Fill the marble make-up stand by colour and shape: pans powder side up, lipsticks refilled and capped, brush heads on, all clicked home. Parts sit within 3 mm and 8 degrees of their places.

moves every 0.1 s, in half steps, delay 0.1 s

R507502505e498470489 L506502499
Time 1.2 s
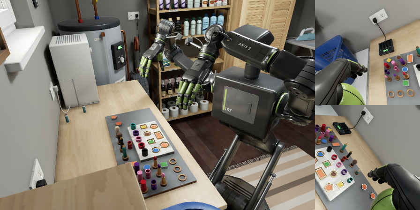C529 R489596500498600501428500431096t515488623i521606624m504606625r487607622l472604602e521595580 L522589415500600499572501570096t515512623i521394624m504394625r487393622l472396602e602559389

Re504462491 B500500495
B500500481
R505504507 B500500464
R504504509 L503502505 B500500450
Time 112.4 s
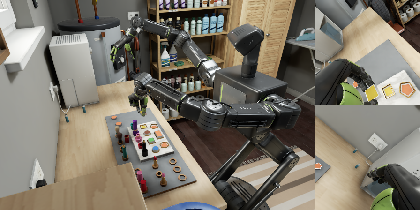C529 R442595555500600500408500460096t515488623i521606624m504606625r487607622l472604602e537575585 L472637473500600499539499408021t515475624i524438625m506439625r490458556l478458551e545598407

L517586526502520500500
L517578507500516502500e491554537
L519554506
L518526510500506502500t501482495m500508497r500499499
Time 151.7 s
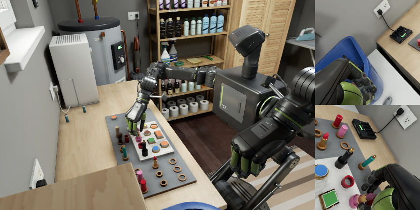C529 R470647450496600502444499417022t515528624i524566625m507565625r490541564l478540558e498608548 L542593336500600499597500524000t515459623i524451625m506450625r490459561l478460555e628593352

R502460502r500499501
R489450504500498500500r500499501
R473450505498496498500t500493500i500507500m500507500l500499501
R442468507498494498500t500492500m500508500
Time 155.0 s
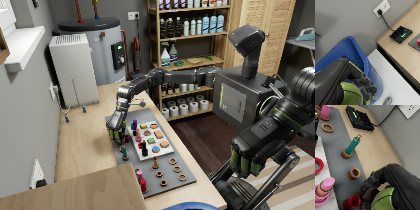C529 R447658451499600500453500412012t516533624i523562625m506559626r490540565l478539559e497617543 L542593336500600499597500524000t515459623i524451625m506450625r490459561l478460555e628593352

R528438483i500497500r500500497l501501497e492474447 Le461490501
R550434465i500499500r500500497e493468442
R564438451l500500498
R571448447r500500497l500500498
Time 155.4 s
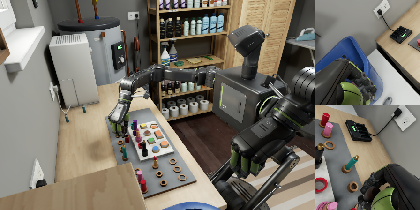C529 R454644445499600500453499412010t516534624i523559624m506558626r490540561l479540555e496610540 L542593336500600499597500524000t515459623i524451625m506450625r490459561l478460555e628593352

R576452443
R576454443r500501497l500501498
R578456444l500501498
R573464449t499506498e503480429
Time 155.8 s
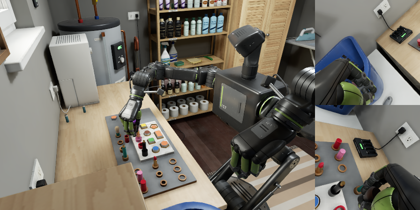C529 R469634432499600500453500412010t516534624i523560624m506558626r490541558l479541553e496603532 L542593335500600499597500524000t515459623i524451625m506450625r490459561l478460555e628593352

R551490467m500494497r499501499
R525512487
R509516498
R504508503
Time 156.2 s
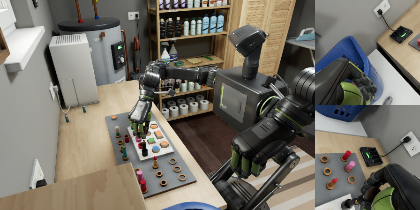C529 R478633426499600500453500412010t516534624i523560624m506558626r490542557l478541552e496599525 L542593335500600499597500524000t515459623i524451625m506450625r490459561l478460555e628593352

hold
hold
R504506503500500502500
R504512503501500504500
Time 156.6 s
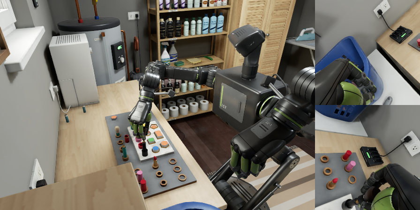C529 R478633426499600500453499412010t516534624i523560624m506558626r490542557l478541552e496600525 L542593336500600499597500524000t515459623i524451625m506450625r490459561l478460555e628593352

R503514505t498505499r500501499
R505514505
R505516505
R506518503
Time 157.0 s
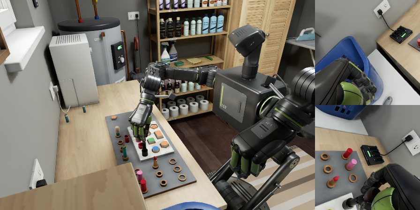C529 R478636426497600501453499412010t515533624i523560624m506558626r490542557l478541552e496601525 L542593336500600499597500524000t515459623i524451625m506450625r490459561l478460555e628593352

R504516503t499508498i500499500m500494498
R504512503t499510497i500498500m500493498
Rt500512496i500497499m500493497l500501499
Rt500513496i500497499m500492497
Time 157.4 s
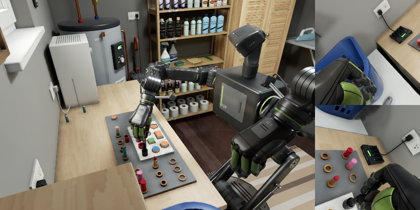C529 R478637426497600500453499412010t515533624i523559624m506557626r490542556l478541552e496602525 L542593336500600499597500524000t515459623i524451625m506450625r490459561l478460555e628593352

R506512503t500518494i499495498m499489495
R506518503t502528488i498491496m499484492l501500500
R506526503t502530486i498489496m499483491
R506530503t503530486
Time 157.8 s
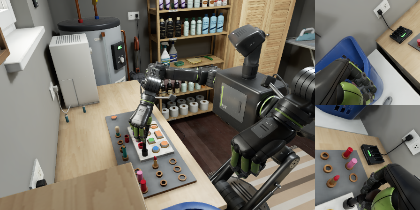C529 R478638426496600500453498412007t515535624i523557623m507557625r490543556l478542551e496602525 L542593336500600499597500524000t515459623i524451625m506450625r490459561l478460555e628593352

R506534503m497482491
R506534503t504531486m496482491
Ri498490496
hold
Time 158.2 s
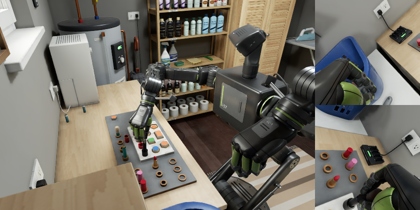C529 R478638425496600499453497412006t514535623i523557624m505557625r490543556l478542551e496603525 L542593336500600499597500524000t515459623i524451625m506450625r490459561l478460555e628593352

hold
R505522505
R503508505t504527487m504488493
R504500503
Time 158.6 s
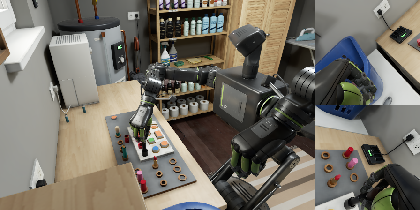C529 R478639426497600500453498412003t515538622i523558624m501553624r490543556l478542551e496603525 L542593336500600499597500524000t515459623i524451625m506450625r490459561l478460555e628593352

R506492501502500502500
R512494500505498515500
R517496497509498526500t499521492i498489496m500489495
R515498497506500520500t499507498i499496499m500496499
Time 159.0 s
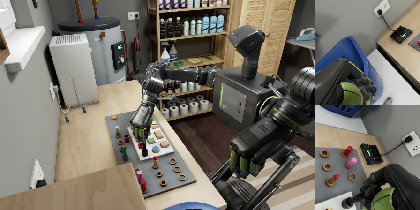C529 R478638426489599503453498412005t519537623i524561625m506554624r490543556l478542551e496601525 L542593336500600499597500524000t515459623i524451625m506450625r490459561l478460555e628593352

R511498498t499499500i500501500m499501500
Rt499497500i500503500m499504500
R506498501t499496500i500505500m500505500
Rt498486500i500514500m500518500r500500503l500498502
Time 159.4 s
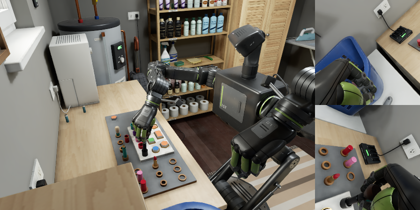C529 R479637425484599505453497412010t519534623i524563625m505556624r490543556l478542551e497599523 L542593336500600499597500524000t515459623i524451625m506450625r490459561l478460555e628593352

Rt497486501i500510500m501519500r500499504l501497503
Rt497490501i500505500m501514500r500498507l501498506
Rm501504501r500499504l500500504
Rm501499500r500501503l500500503
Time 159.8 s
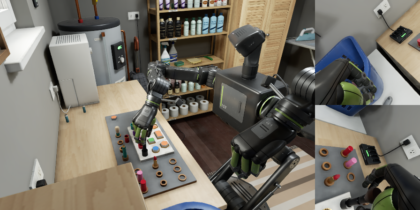C529 R479637425484599505453497412038t516521624i524573625m506575625r490541562l479539555e497599523 L542593335500600499597500524000t515459623i524451625m506450625r490459561l478460555e628593352

Rm500498500r500500502l500500502
Rr500500502
Rl500500502
Rr500500501
Rr500499501
R504498503l501500501
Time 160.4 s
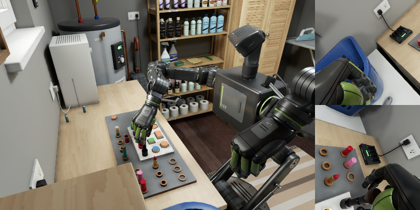C529 R479637425484599505453497412037t515521624i524572625m506573625r490541565l478539559e497599523 L542593336500600499597500524000t515459623i524451625m506450625r490459561l478460555e628593352

R504482503499500496500r500499501e502502480
R506464503496500489500e502496478
R505452505495500485500
R503450507493500482500t500505500i500495500m500496500
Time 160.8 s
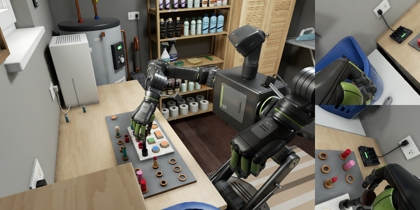C529 R479632425489599503453498412037t515521624i524572625m506573625r490540566l479539560e497597523 L542593336500600499597500524000t515459623i524451625m506450625r490459561l478460555e628593352

R503458507495500485500
R503468505496498489500t500505500i500495500m500496500
R504482503t500504500i500495500m500496500
Rt500504500i500495500m500496500
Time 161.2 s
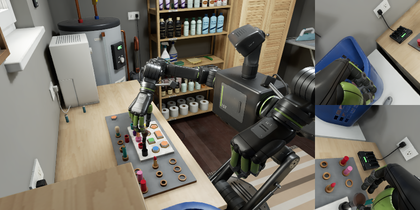C529 R479623425499600500453499412027t515526624i524567625m506569625r490540566l479539560e497595523 L542593336500600499597500524000t515459623i524451625m506450625r490459561l478460555e628593352

Rt500504500i500495500m500496500
Rt500504500i500495500m500496500
Rt499504500i500495500m500496500
Rt499504500i500495500m500496500
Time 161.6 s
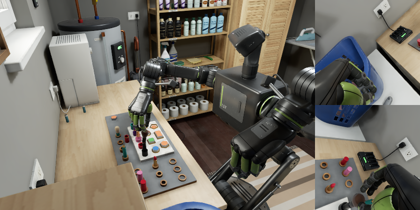C529 R479623425498600500453499412017t516530624i524561625m506564625r490540566l479539560e497595523 L542593336500600499597500524000t515459623i524451625m506450625r490459561l478460555e628593352

Rt500504500i500495500m500496500
Rt500505500i500495500m500496500
Rt500505500i499495500m500496500
Rt500505500i499495500m500496500
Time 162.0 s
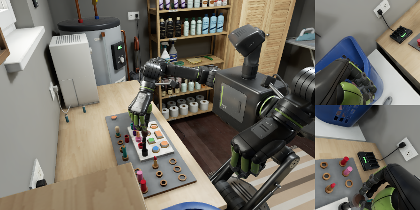C529 R479623425498600500453499412006t515535624i524555626m506559625r490540566l479539560e497595523 L542593336500600499597500524000t515459623i524451625m506450625r490459561l478460555e628593352

R503508505t500505500m500496500
R503514505t500505500m500496500
R501514504t500504500m500495500
R499510504t500502499i500498499m501500500
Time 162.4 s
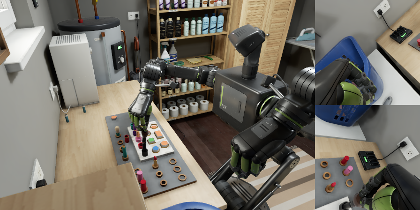C529 R479625425498600500453499411000t515540625i523551626m506554625r490540566l479539560e497596524 L542593336500600499597500524000t515459623i524451625m506450625r490459561l478460555e628593352

R495512505t501515494i499493497m500495497r500500499l500500499
R495512507500502498500t503527487i497487494m499490494r500500497l500500497
Rt504535482i495484492m498486492
R499512506t504531484r500500497
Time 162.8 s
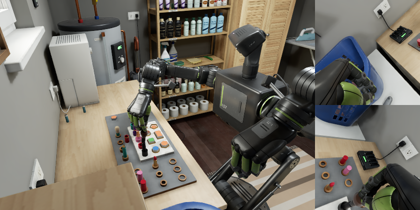C529 R478625426499600499453499412000t515545623i525550625m506550623r490540564l479539558e497596524 L542593336500600499597500524000t515459623i524451625m506450625r490459561l478460555e628593352

Ri494485493r500500497l501501498
Rm497489494l501501498
Rr500500497l501501498
Ri496482492r500500497l500500498
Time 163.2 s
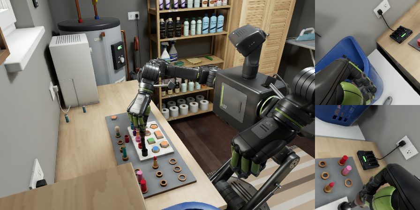C529 R478625426499600499453499412000t515548622i522552626m505550623r490540561l479540555e497597524 L542593335500600499597500524000t515459623i524451625m506450625r490459561l478460555e628593352

Rl500500498
R503508505r500501497l500500498
R504500503t505523487l500501498
R504494501l500501498
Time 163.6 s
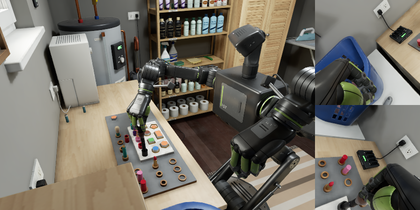C529 R478625426499600500453499412000t514552621i523550625m503548622r490540558l479540553e497597524 L542593336500600499597500524000t515459623i524451625m506450625r490459561l478460555e628593352

R497492504m502492495r500501499
R493494507t505522487r500501499l500501499
R495496507r499502499
hold
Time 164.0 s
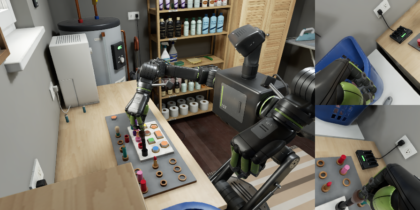C529 R476624426499600500453499412000t514552621i523549625m503548622r490542556l478542551e497596524 L542593336500600499597500524000t515459623i524451625m506450625r490459561l478460555e628593352

Rt504519489i496486493m502493496r499501499l500500499
Rt502511494i498491496m502497499r500501498l500501498
Rt501503497i500495498m501500500
R506506501t499494500i501499500m500504502r500501498l500501498
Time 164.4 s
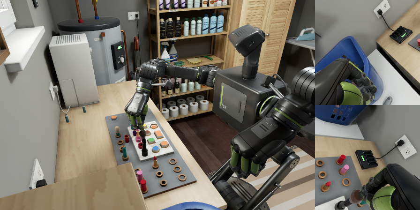C529 R476624426499600500453499412000t516551621i524550625m505548622r490543555l478543550e497596524 L542593336500600499597500524000t515459623i524451625m506450625r490459561l478460555e628593352

R508510502t498494500m500505502r500500501l501499501
R507510503500498500500i499500500m500505503r500499503l501498503
R506510509t498496501i500500499r500499505l501498504
R506510513t497496501i501500500r500499504l501499504
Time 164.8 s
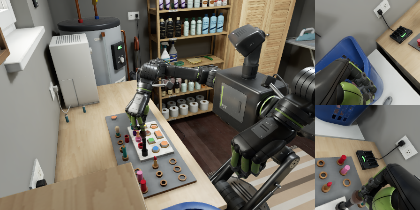C529 R476624426499600499453499412000t515548620i525550626m505549623r490543556l478542551e497597524 L542593336500600499597500524000t515459623i524451625m506450625r490459561l478460555e628593352

R504512513r500499503l501499503
R502512511t497495501
hold
Rt498495501m499505503
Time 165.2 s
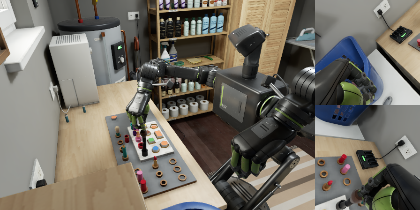C529 R477624427499600499453498412000t516548620i526550626m505549623r490541560l479540554e497597525 L542593336500600499597500524000t515459623i524451625m506450625r490459561l478460555e628593352

Ri500501500
hold
R504512511i500501500
R503512515t500504499i498497499m500498498r500500501l500500501
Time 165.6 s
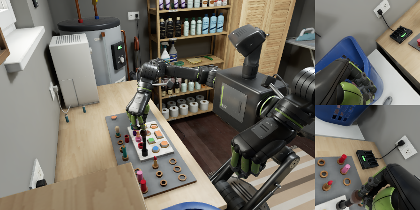C529 R477624427499600499453498411000t514544621i526551626m504554626r490541560l479540554e497597525 L542593335500600499597500524000t515459623i524451625m506450625r490459561l478460555e628593352

R501512515t502517494i496491497m500492495
R501512515t504528487i495486494m501486492r500500499l500500499
Rt504523489i496489495m500489494r500501497l500501498
Rt502511495i498497499m501493497
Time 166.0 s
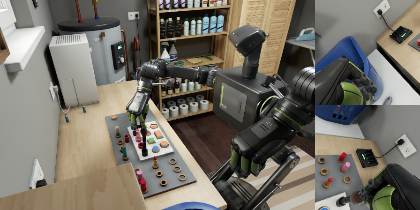C529 R476625429499600499453499412000t514553619i524544623m503550623r490541560l478540554e497597527 L542593336500600499597500524000t515459623i524451625m506450625r490459561l478460555e628593352

Rt500498501i500503501m502501501r500501497l500501498
Rt499489505i501506502m503507503l500501498
Rt499489505i501505501r500501498l500501498
Ri501504500m501506502r500500501l501500500
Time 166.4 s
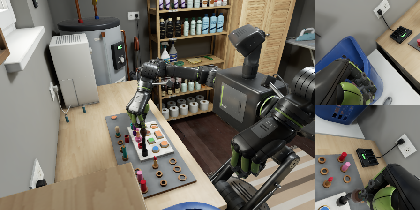C529 R477625429499600499453499411000t515553619i525547625m505548623r490543557l478542552e497597527 L542593336500600499597500524000t515459623i524451625m506450625r490459561l478460555e628593352

Rt497491504i501503500r500499502l501499502
Ri502503500r500499503
R504506503t496491503i502503501m500506503l500499502
R504502501r500500502
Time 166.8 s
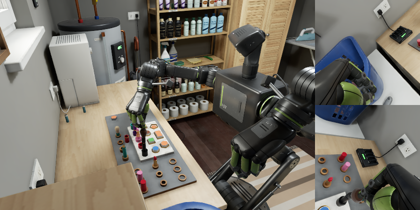C529 R477625429499600499453499411000t516553620i526547625m505548623r490542559l479541553e497597527 L542593336500600499597500524000t515459623i524451625m506450625r490459561l478460555e628593352

R504498501t495490502i502503501m499506503
R506494501i503504501l501500501e501500472
R513492498t495487503i503505501m499507503r500499502l501500502e502500470
R516492499t494484504i503507502m499508504r500500502l500500503
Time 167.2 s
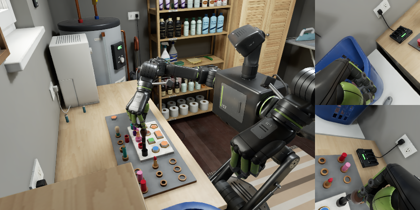C529 R477624429499600500453500412000t515553618i527549625m504549623r490542560l479540554e497596527 L542593335500600499597500524000t515459623i524451625m506450625r490459561l478460555e628593352

R514498501t494482504i502506501m499510504l500500503
Ri502510502r500500502
Rt499494501m500503500l500500502
Rt502499501i499504500m501500499r500500502
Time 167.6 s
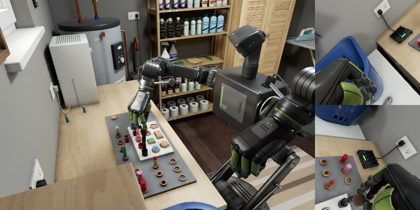C529 R478623428499600500453499412007t510535622i529556627m503558627r490541563l479540558e497595526 L542593336500600499597500524000t515459623i524451625m506450625r490459561l478460555e628593352

R504500503i498500499l500499501
Rt502501501i497499499r500500502
Rt502501501m501499500
Ri498499500m501499500r500499501l501499501
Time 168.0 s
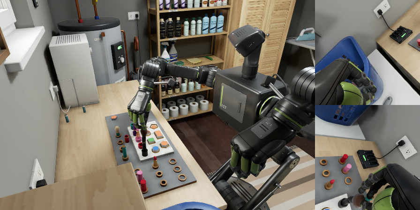C529 R478623428499600500453500412007t512535623i527558626m504558626r490541565l478539559e497595526 L542593336500600499597500524000t515459623i524451625m506450625r490459561l478460555e628593352

Rm501499500
Rt501501500
R503500505498500502500t501493500i499507499m501508499
R504502509487502504500t501486500i500513499m501515499
R506506513477502506500t501487500i499513499
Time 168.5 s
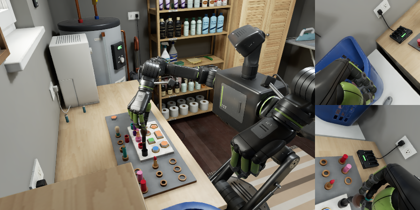C529 R478623428498600499453499412007t514535624i525558626m506558626r490541566l479539560e497595527 L542593336500600499597500524000t515459623i524451625m506450625r490459561l478460555e628593352

R505508517472500507500i499509500
R505506517475500505500
R504504511485500503500
R504502503494500501500
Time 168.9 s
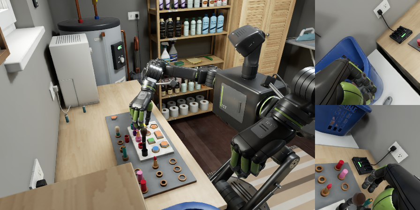C529 R479624430494598481453481414033t515523624i524571625m506571625r490541566l479539560e497601537 L542593336500600499597500524000t515459623i524451625m506450625r490459561l478460555e628593352

hold
R504502501
R504508503
R504516501
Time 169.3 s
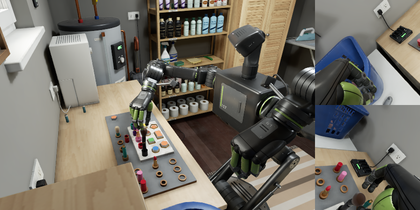C529 R479625430494597478454478414034t515522624i524571625m506572625r490541566l479539560e497602538 L542593335500600499597500524000t515459623i524451625m506450625r490459561l478460555e628593352

R504520501
R504518499
R504510501
hold
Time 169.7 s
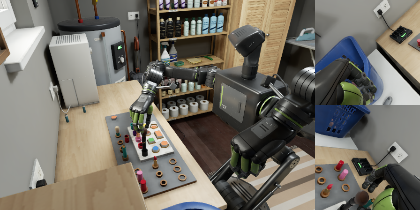C529 R479628429494597478454478414034t515522624i524571625m506572625r490541566l479539560e496604538 L542593336500600499597500524000t515459623i524451625m506450625r490459561l478460555e628593352

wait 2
Ri500499500m500499500
Rt500504500i500495500m500495500
hold
R506500501i500495500m500495500
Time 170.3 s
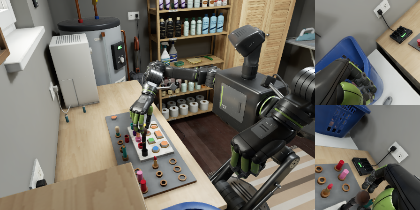C529 R479628429494597478454478414030t515524624i524569625m506569625r490541566l479539560e496604538 L542593336500600499597500524000t515459623i524451625m506450625r490459561l478460555e628593352

Rt500503500i500495500m500495500
Rt500503500i500495500m500495500
Rt500498500i500499500m500495500
Rt501505499i499497499m500498499
